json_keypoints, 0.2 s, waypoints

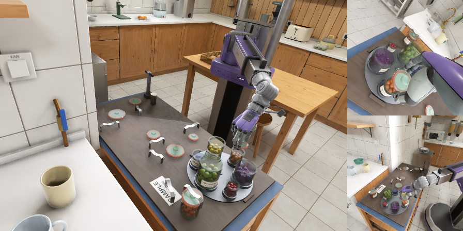R 622 348 133, 0 0 -100, 99 -12 0, 51, tips 15 12 122, 24 78 123, 6 79 123, -8 28 65, -17 31 56. Base. Camera 1367 521 674, -69 -49 -54, -63 77 11
{"arm": {"points": [621.8, 348.6, 253.1, 586.3, 352.4, 133.2, 657.1, 344.0, 133.1], "thumb": [15.3, 12.5, 122.4], "index": [23.6, 78.4, 122.7], "middle": [6.4, 79.2, 122.8], "ring": [-8.3, 28.4, 64.8], "little": [-16.9, 31.2, 56.3]}, "base": [0.0, 0.0, 0.000]}

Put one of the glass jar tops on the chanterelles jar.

{"arm": {"points": [622.0, 349.9, 232.5, 593.9, 352.8, 112.5, 650.0, 346.3, 112.5], "thumb": [15.4, 27.6, 120.1], "index": [23.5, 71.6, 123.0], "middle": [6.3, 71.3, 121.0], "ring": [-8.6, 28.4, 63.6], "little": [-16.3, 31.3, 57.0]}}
